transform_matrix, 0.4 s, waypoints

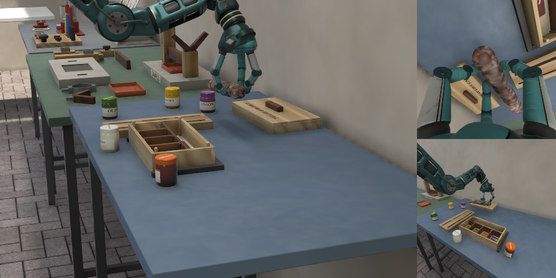R 582 -160 123, -1 -3 -100, -32 95 -3, 40, tips 0 -24 149, 32 18 153, -21 12 150. Base. Camera -299 -1626 491, 46 84 -28, 88 -48 -2
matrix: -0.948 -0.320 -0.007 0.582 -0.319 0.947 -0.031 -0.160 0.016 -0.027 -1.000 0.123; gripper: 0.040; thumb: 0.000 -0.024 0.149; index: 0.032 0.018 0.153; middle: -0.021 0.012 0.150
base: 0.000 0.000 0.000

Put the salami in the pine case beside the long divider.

matrix: -0.949 -0.314 -0.026 0.449 -0.310 0.945 -0.109 -0.244 0.058 -0.096 -0.994 0.146; gripper: 0.025; thumb: 0.000 -0.015 0.145; index: 0.003 0.002 0.140; middle: -0.004 0.002 0.140
